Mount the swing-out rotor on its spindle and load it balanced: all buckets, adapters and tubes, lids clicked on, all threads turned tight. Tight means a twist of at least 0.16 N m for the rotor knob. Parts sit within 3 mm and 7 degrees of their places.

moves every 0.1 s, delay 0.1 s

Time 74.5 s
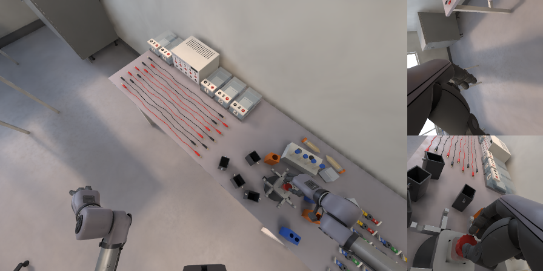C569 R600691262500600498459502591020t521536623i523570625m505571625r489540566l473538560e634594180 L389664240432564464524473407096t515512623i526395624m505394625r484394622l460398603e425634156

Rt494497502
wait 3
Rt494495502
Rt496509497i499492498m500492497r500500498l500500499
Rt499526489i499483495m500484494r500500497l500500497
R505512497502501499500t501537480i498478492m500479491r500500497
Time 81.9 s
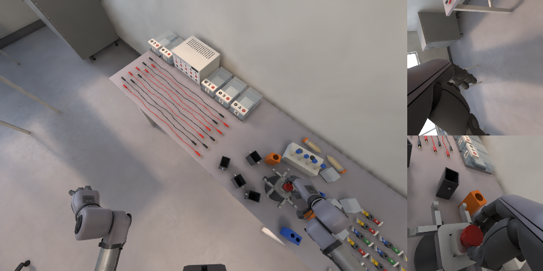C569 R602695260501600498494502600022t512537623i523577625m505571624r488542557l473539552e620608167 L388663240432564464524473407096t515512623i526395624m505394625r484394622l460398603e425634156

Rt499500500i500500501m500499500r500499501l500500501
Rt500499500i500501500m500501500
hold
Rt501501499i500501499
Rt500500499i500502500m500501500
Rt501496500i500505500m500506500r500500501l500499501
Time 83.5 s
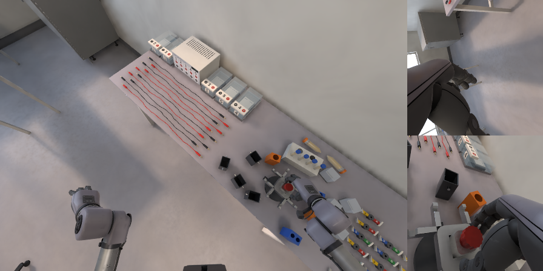C569 R602695260501600498494502600050t515515624i524582625m505579625r489540566l473538559e620608167 L388663240432564464524473407096t515512623i526395624m505394625r484394622l460398603e425634156

R496496504501469501500i500499500
R497495505502468501500t500503500i500497500m500497500
R499497504501482501500t500504500i500495500m500495500
Rt500504500m500495500
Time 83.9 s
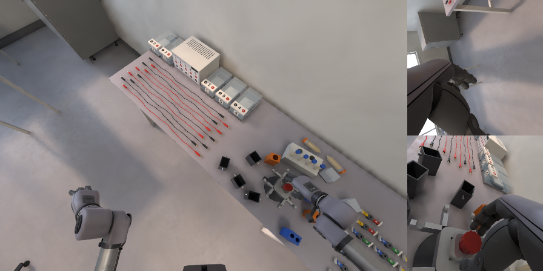C569 R601694261500600500461500592046t515517624i523579625m505577625r489540566l473538559e629600174 L389664240432564464524473407096t515512623i526395624m505394625r484394622l460398603e425634156

Rt500504500i500495500m500495500
Ri500495500m500495500
Rt500503500i500495500m500495500
Rt500503500i500495500m500495500
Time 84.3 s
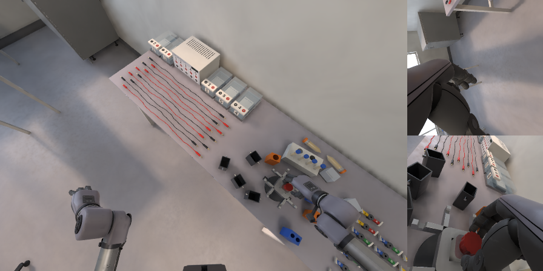C569 R601694261500600500460500592035t515521624i523572625m505570625r489540566l473538559e630599176 L388663240432564464524473407096t515512623i526395624m505394625r484394622l460398603e425634156

Rt500503501i500495500m500500499
Rt500503501i500501500m500501500
R500500499t501509498i500495499m500494498
Rt502526492i499486496m500485495r500500498l500500498
Rt503532487i498480494m500481493r500500497
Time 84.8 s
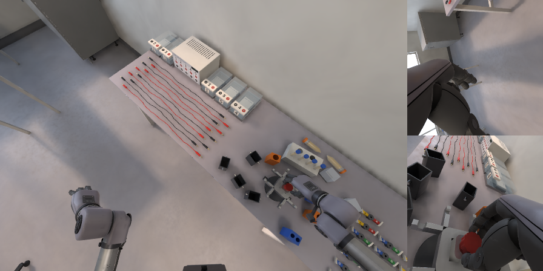C569 R601694261500600500460500592031t515524625i523571626m505570625r489540566l473538559e630599176 L388663240432564464524473407096t515512623i526395624m505394625r484394622l460398603e425634156

R500500500500506500500t504532488r500500497l500500497
R500500500500515500500t504534487i498479494m500480493r500500497
R500500500500522500500t505534486m500480492r500500497l500500498
R500500500500524500500t507539482i498478492m500478490r500500497l500500498
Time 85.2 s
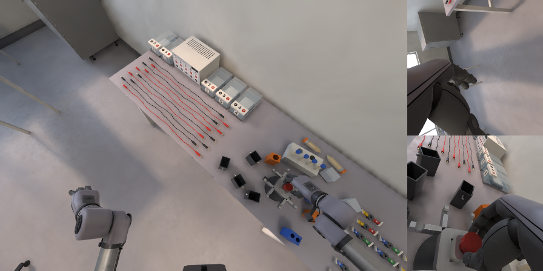C569 R600694261500600500469500595027t513526624i522569625m505568625r489540562l473538556e628601173 L388663240432564464524473407096t515512623i526395624m505394625r484394622l460398603e425634156

R501500500500519499500t511543479i498476491m500476489r500501497l500500498
R502500500500510499500t514545478i498476491m500475488r500501497l500501498
Rl500501498
Rt517545477r500501498l500501498
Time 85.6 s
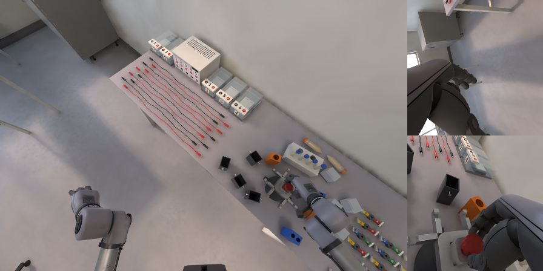C569 R600694262500600500492500600026t506526623i522566625m505568625r488541558l473538554e620608167 L388663240432564464524473407096t515512623i526395624m505394625r484394622l460398603e425634156

hold
R502500499499505500500t518545477r500501499l500501499
R501500499499511500500
R501500499500511500500
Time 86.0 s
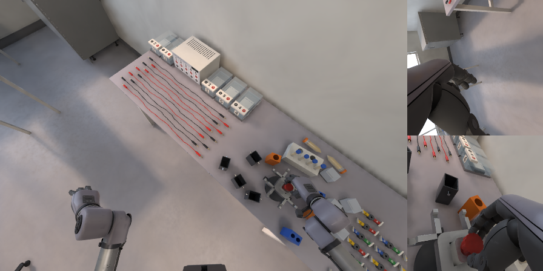C569 R600694262500600500495500600026t507526623i522567625m505568625r488542556l472539552e619609166 L388663240432564464524473407096t515512623i526395624m505394625r484394622l460398603e425634156

R501500499500507499500t519545476r500501500l500501499
hold
hold
Rt517544478i498478492m500475488
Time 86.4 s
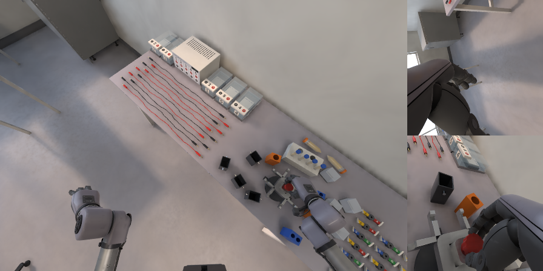C569 R600694262500600500502500600026t510526624i522566625m505568626r488543556l472540551e616612164 L388663240432564464524473407096t515512623i526395624m505394625r484394622l460398603e425634156

Rt509523493i499489497m500487495
Rt499500500i500499500m500499500
Rt499500500i500501500m500501500
R502500499t500499500
Ri500500499
Rt500499500i500500499m500501500
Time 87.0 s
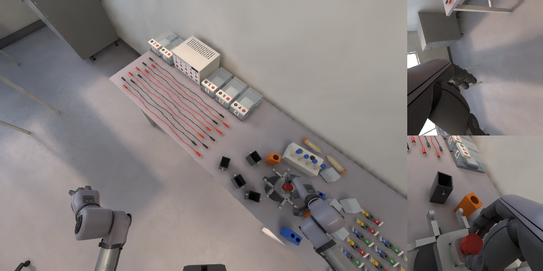C569 R600694261500600500504500600031t509523624i522569626m505570626r488543556l472540551e615612164 L388663240432564464524473407096t515512623i526395624m505394625r484394622l460398603e425634156

Rt501495500i500504500m500504500r500499501l500499501
Rt503492500i501508500m500508499r500498505l500499504
Rt504492500i501512500m500508499r500497506l501497505
Rt504496500i501507500m500504499r500498506l501498506
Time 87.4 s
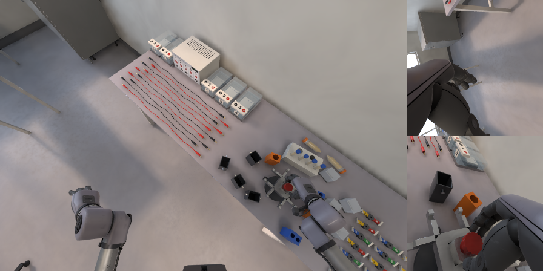C569 R600694261500600500504500600043t511517624i523576625m505576626r488541559l472539553e615612164 L388663240432564464524473407096t515512623i526395624m505394625r484394622l460398603e425634156

Ri500501500r500499505
Rt501501500i500497500m500499500l500500503
R499495501500499500500r500500502l500500502
R498488502
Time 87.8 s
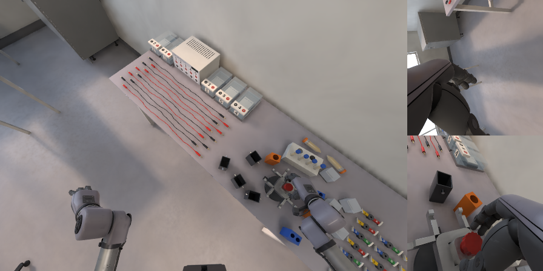C569 R600694261500600500504500600048t514515624i523579625m505578625r489540565l473537558e615612164 L388663240432564464524473407096t515512623i526395624m505394625r484394622l460398603e425634156

R490484511500494500500r500500501
R477484524500486500500
R464486537500479500500
R456488543500475500500
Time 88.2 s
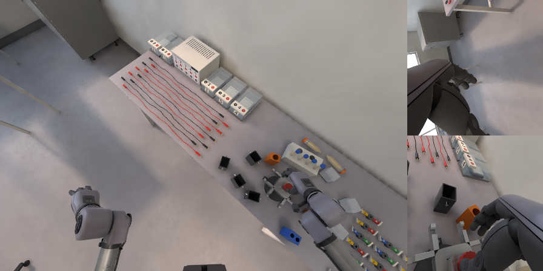C569 R594687268501600500491500600047t515516624i523578625m505578625r489540566l473537559e617613168 L388663240432564464524473407096t515512623i526395624m505394625r484394622l460398603e425634156

R453488547500473501500
R452488547500472501500
R454489546500473500500
R453489546500472500500
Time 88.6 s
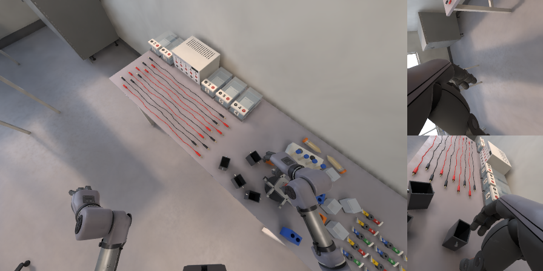C569 R575683286500600500455500589047t515516624i523578625m505578625r489540566l473537559e599637182 L388663240432563464524473407096t515512623i526395624m505394625r484394622l460398603e426634156

R452488548500472500500
R454488548500472500500
R454488547500473500500
R454488546500473500500
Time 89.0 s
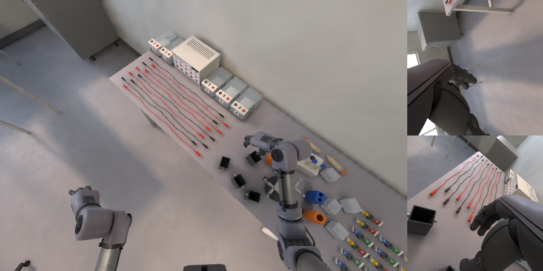C569 R555678306500600500424500565047t515516624i523578625m505578625r489540566l473537559e574651211 L388663240432563464524473407096t515512623i526395624m505394625r484394622l460398603e426634156

R454489546500473500500
R454489547500473500500
R457489543500475500500
R460489540500477500500
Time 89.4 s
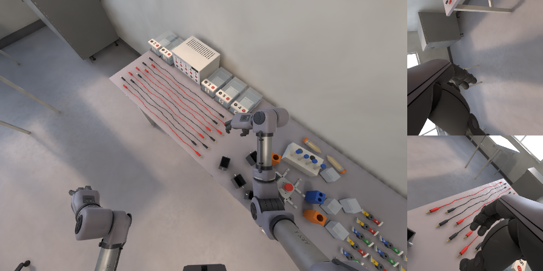C569 R536674325500600500405500531047t515516624i523578625m505578625r489540566l473537559e554646240 L388663240432563464524473407096t515512623i526395624m505394625r484394622l460398603e426634156

R468492532500481500500
R479495522500487500500
R490498510500494500500
R496499503501498500500
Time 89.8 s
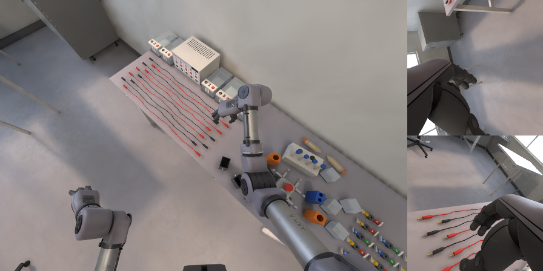C569 R524671336500600499400500507047t515516624i523578625m505578625r489540566l473537559e545635259 L388663240432564464524473407096t515512623i526395624m505394625r484394622l460398603e425634156

hold
hold
hold
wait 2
R500501500
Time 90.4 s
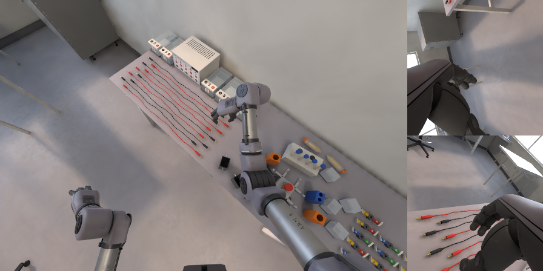C569 R524671337500600500400500507047t515516624i523578625m505578625r489540566l473537559e544634260 L388663240432564464524473407096t515512623i526395624m505394625r484394622l460398603e425634156

hold
R500501500
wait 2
B498501499
B492505492
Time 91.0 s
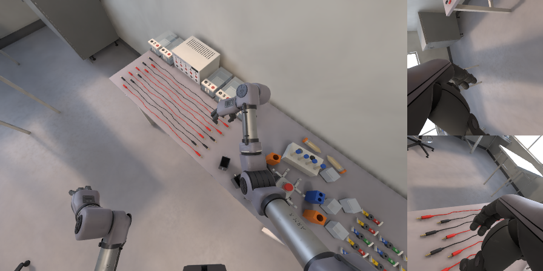C569 R524671337500600500400500507047t515516624i523578625m505578625r489540566l473537559e544634260 L388663240432564464524473407096t515512623i526395624m505394625r484394622l460398603e425634156

B482514480
R499501498 B470524467
B461532457
B455537450
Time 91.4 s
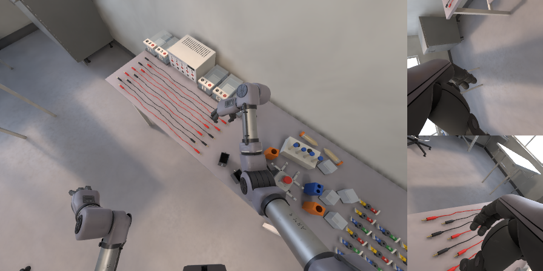C569 R520672329500600500400500508047t515516624i523578625m505578625r489540566l473537559e538635252 L383665235431564465523473407096t515512623i526395624m505394625r484394622l460398603e418636150

B453539447
B455537450
B460533456
B469525466
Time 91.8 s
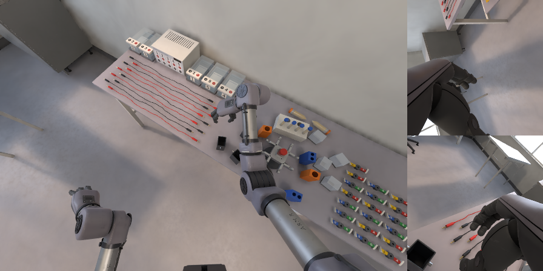C569 R520676334500600500400500509047t515516624i523578625m505578625r489540566l473537559e538639257 L382668241431563465522473406096t515512623i526395624m505394625r484394622l460398603e416639157

B481515478
B492506490
hold
hold
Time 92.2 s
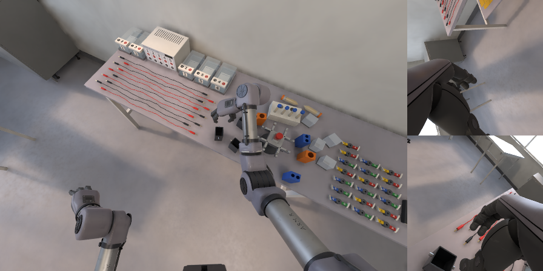C569 R529670335500600500400500508047t515516624i523578625m505578625r489540566l473537559e548632258 L392662240431564464523473407096t515512623i526395624m505394625r484394622l460398603e428633156

hold
hold
hold
hold
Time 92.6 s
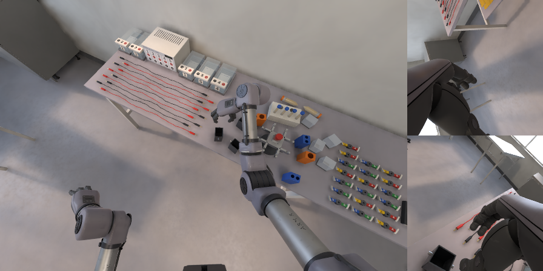C569 R527672338500600500400500508047t515516624i523578625m505578625r489540566l473537559e546634261 L390664243432564464523473407096t515512623i526395624m505394625r484394622l460398603e427635159

R500498500
R499499500t500498500i500502500m500502500
R498518500t500494500i501506500m500506500
R497541499
R497555498500499500500
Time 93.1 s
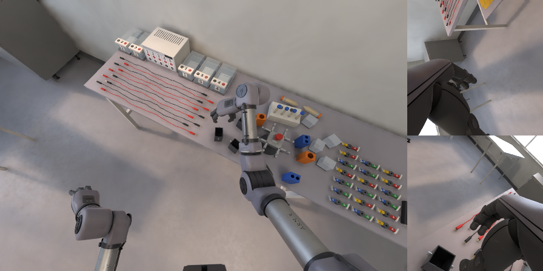C569 R526673339500600500400500508051t514514624i524580625m505580625r489540566l473537559e546634261 L390664243432564464523473407096t515512623i526395624m505394625r484394622l460398603e427635159

R497554499
R498540501
R499526500
R499512500
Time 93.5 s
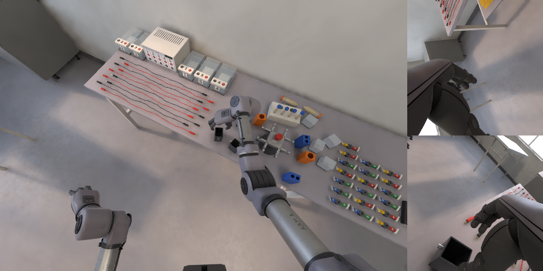C569 R525694338500600499400500507058t514510624i524584625m505584625r489540566l473537559e547635261 L390664243432564464523473407096t515512623i526395624m505394625r484394622l460398603e427635159

hold
hold
hold
hold
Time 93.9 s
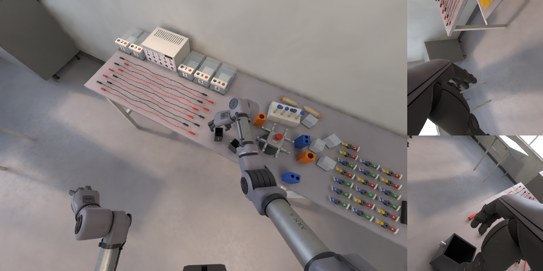C569 R525697338500600500400500507059t514510624i524584625m505584625r489540566l473537559e547634262 L390664243432564464523473407096t515512623i526395624m505394625r484394622l460398603e427635159

hold
R500499501
R499499501
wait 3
R501506500
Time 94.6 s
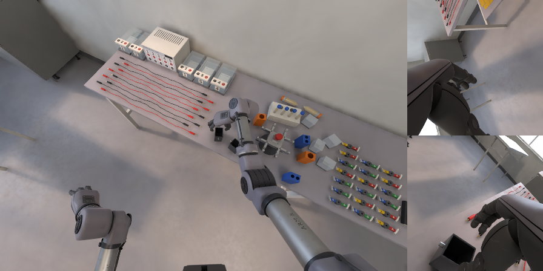C569 R525697338500600500400500507059t514510624i524584625m505584625r489540566l473537559e547634262 L390664243432564464523473407096t515512623i526395624m505394625r484394622l460398603e427635159

R501512500
R502519499
R501522500
R501521500
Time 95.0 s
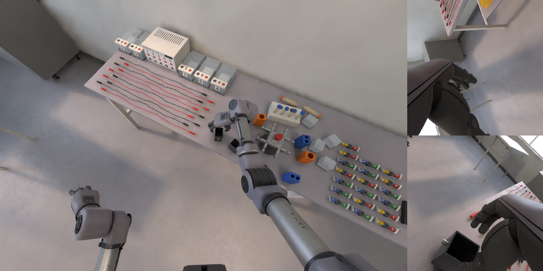C569 R525702338500600500400500507059t514510624i524584625m505584625r489540566l473537559e547633263 L390664243432564464523473407096t515512623i526395624m505394625r484394622l460398603e427635159

R500516500t501503500i500498500m500498500
R500509500t501506500i499495500m500495500
Ri499495500
Rt500505500i500495500m500495500
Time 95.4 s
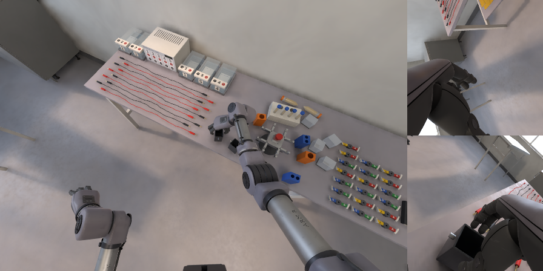C569 R525709338500600500400500507054t515513624i524582625m505582625r489540566l473537559e548631266 L390664243432564464523473407096t515512623i526395624m505394625r484394622l460398603e427635159

Rt500504500i500495500m500495500
Ri500495500m500495500
Rt500499500i500496500m500495500
Rt500503500i500499500m500499500
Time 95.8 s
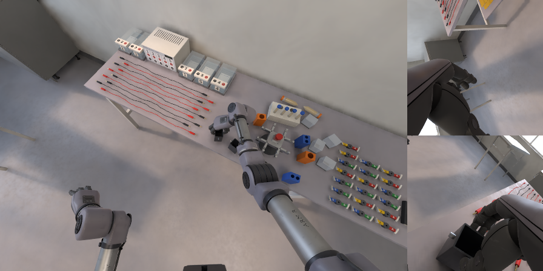C569 R525709338500600500400500507044t515517624i523576625m505576625r489540566l473537559e548631265 L390664243432564464523473407096t515512623i526395624m505394625r484394622l460398603e427635159

Rt501513499i500496500m500496499r500501498l500500498
Rt501522496i499493499m500493498r500500497
R500499500t501521495i499491498m500491497r500500497l500500497
R500492500t501522495i499488498m500488497r500500497
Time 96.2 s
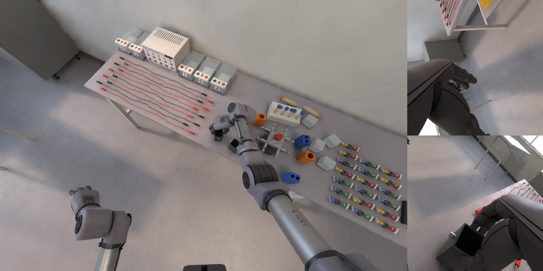C569 R525709338500600500400500507041t515519624i523575625m505575625r489540564l473537558e548631265 L390664243432564464523473407096t515512623i526395624m505394625r484394622l460398603e427635159

R500482500r500500497l500500498
R500466501r500500497l500500498
R503453501t502522495r500500497l500500498
R518449500500504500500
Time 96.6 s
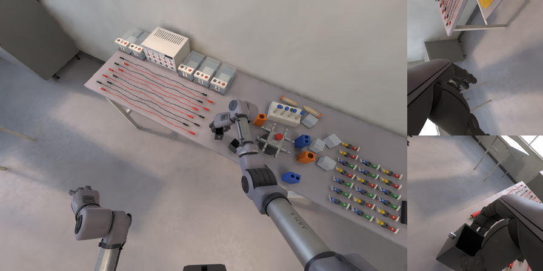C569 R525699338500600500400500507040t515519624i523575625m505575625r489540560l473537555e547634262 L390664243432564464523473407096t515512623i526395624m505394625r484394622l460398603e427635159

R535455499499508500500r500501497l500501498
R552471497499511500500
R560483498500512500500
R565490497500513500500t503522495r500501499l500501499
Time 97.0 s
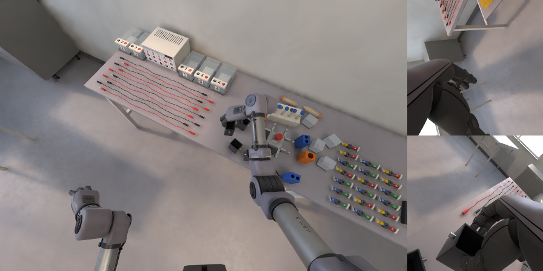C569 R541683337500600500402500519040t515519624i523575625m505575625r488541557l473538553e555638258 L390664243432564464523473407096t515512623i526395624m505394625r484394622l460398603e426635159

R564490498500513500500
R566490498499514500500
R565491498500514500500r500501499l500501499
R560497497500513500500
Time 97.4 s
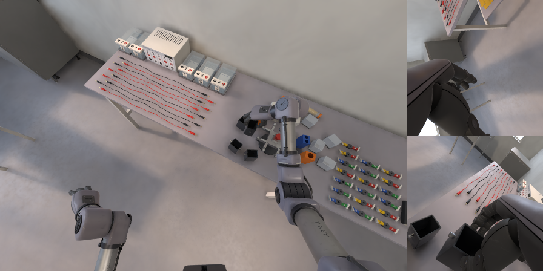C569 R568679336500600500407500537040t515519624i523575625m505575625r488542556l472539552e576640252 L390664243432564464523473407096t515512623i526395624m505394625r484394622l460398603e426635159

R549504498500511500500
R531512499500507500500
R513514500
R502511500
